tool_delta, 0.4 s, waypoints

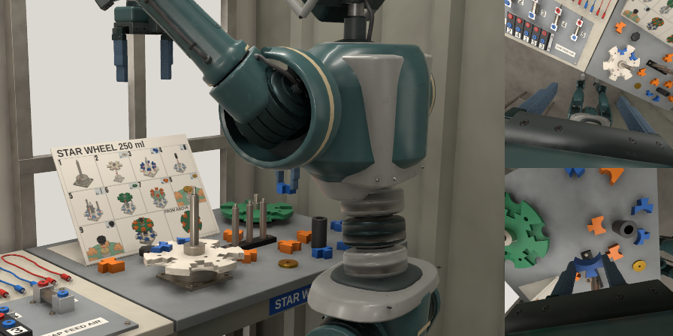R 96 369 1785, -1 100 1, 62 1 -78, 47. L -199 62 1290, 0 100 0, 55 0 84, 110. Base. Camera 527, 0 18 98, 100 -1 0

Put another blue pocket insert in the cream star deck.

R353537440499499455489 L500500500
